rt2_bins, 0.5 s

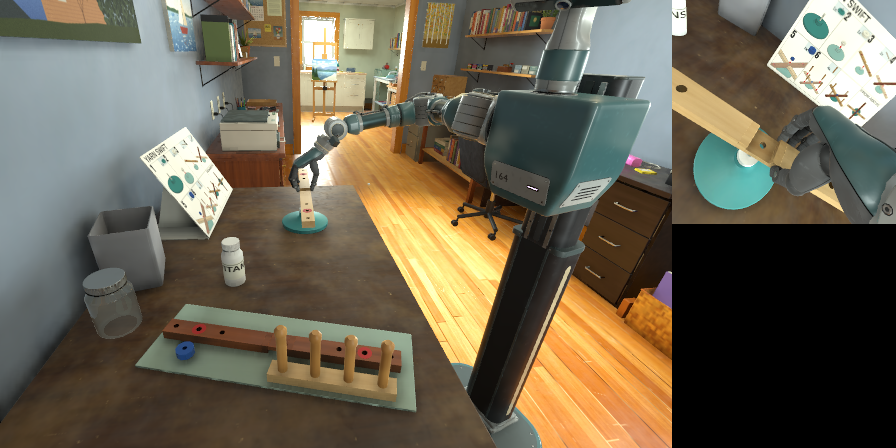R 363 -569 903, 2 8 -100, 97 -25 0, 30, tips 14 27 124, 21 72 125, 4 71 125, -13 71 122, -28 69 110. Base. Camera 712 452 1318, -37 -81 -46, -91 40 3

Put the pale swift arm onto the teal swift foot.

0 131 129 121 122 122 135 215 129 128 128 128 128 128 128 128 128 128 128 128 128 128 128 128 128 128
